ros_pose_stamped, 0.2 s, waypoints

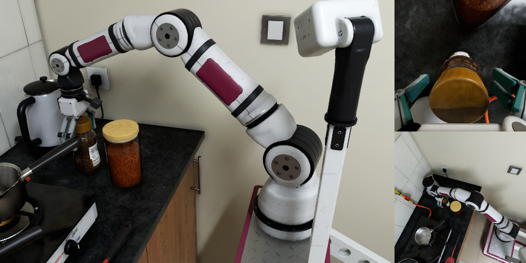R 928 -84 105, 0 -1 -100, 0 100 -1, 120. Camera 296 793 685, 25 -84 -48, -96 -28 -2
pose: {position: {x: 0.9279, y: -0.0840, z: 0.1046}, orientation: {x: -0.001, y: -1.000, z: 0.006, w: 0.002}}
gripper: {position: 0.1200}

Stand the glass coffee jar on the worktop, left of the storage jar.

pose: {position: {x: 0.9279, y: -0.0841, z: 0.1049}, orientation: {x: 0.000, y: -1.000, z: 0.000, w: 0.000}}
gripper: {position: 0.0800}
